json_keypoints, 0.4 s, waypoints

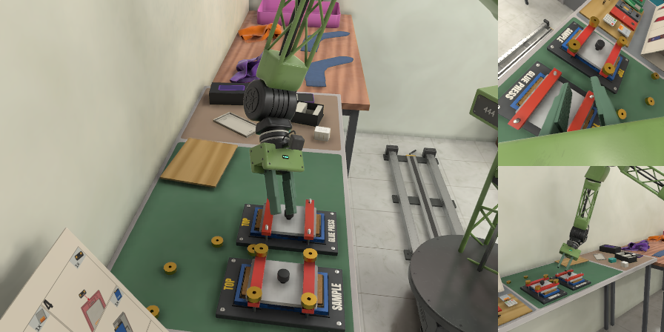R 847 86 902, 15 73 -66, 88 20 43, 34. Base. Camera 1140 674 1470, -29 -77 -57, -94 34 0
{"arm": {"points": [828.8, -1.7, 981.2, 823.5, 80.7, 890.1, 870.8, 91.7, 913.0]}, "base": [0.0, 0.0, 0.000]}

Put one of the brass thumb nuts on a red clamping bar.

{"arm": {"points": [880.6, 1.9, 988.9, 868.4, 56.6, 879.5, 897.3, 92.2, 907.2]}, "base": [-0.1, -0.2, 0.000]}
